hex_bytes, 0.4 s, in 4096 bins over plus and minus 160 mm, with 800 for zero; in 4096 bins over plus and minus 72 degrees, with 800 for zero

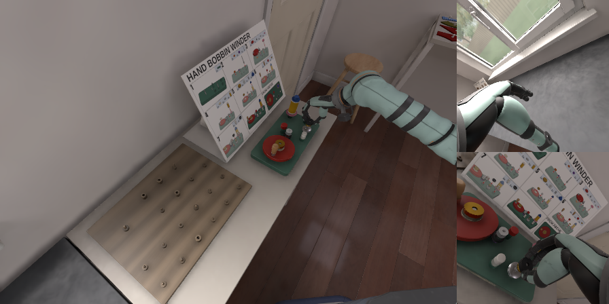R 291 533 547, 0 100 1, -71 -1 71, 16, tips 11 25 104, 21 54 105, 5 52 104. L -111 293 -304, 0 100 0, 100 0 8, 81, tips 13 10 103, 18 -89 104, 3 -90 105. Base. Camera 612, 2 79 61, 100 -3 0

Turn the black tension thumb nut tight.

80480580A809801A13FDD8158047FF800800800800800800800800800800800800000800800800800800800800800800800800800
